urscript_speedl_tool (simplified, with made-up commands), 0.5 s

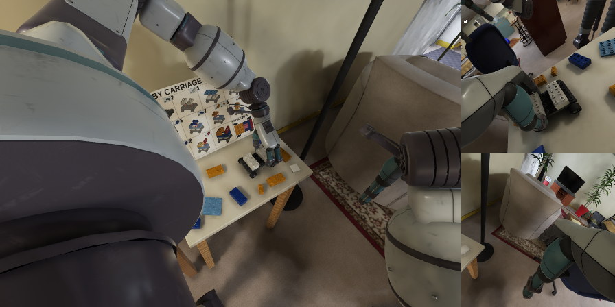R 380 455 246, 0 100 0, 85 0 52, 119, tips 21 -14 152, 30 130 154, 6 130 155. L 129 659 485, 2 100 1, -54 0 84, 57, tips 20 -18 153, 30 -96 155, 6 -96 154. Base. Head 58 53. Camera 1454, 0 80 60, 100 0 0

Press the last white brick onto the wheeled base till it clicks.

right: speedl(in_tool([0.000, 0.000, 0.000, 0.00, 0.00, 0.00]), a=5)
right: rq_move(0)
right: set_thumb([0.000, 0.000, 0.000])
right: set_index([0.000, 0.000, 0.000])
right: set_middle([0.000, 0.000, 0.000])
left: speedl(in_tool([0.000, -0.001, -0.010, 0.00, 0.00, 0.00]), a=5)
left: rq_move(163)
left: set_thumb([0.000, 0.000, 0.000])
left: set_index([0.000, 0.000, 0.000])
left: set_middle([0.000, 0.000, 0.000])
set_base([0.000, 0.000, 0.000])
set_head([0.00, 0.00])
